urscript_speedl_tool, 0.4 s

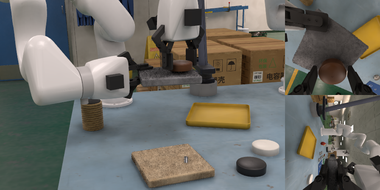R -8 189 898, 87 0 50, 0 -100 0, 18. L 83 147 837, 0 100 0, 79 0 62, 70. Camera 354, -1 27 96, 100 4 0

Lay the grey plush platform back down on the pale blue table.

speedl(in_tool([0.000, 0.000, 0.000, 0.00, 0.00, 0.00]), a=5) # right
rq_move(255) # right
speedl(in_tool([-0.001, 0.001, 0.000, 0.00, 0.00, 2.08]), a=5) # left
rq_move(55) # left
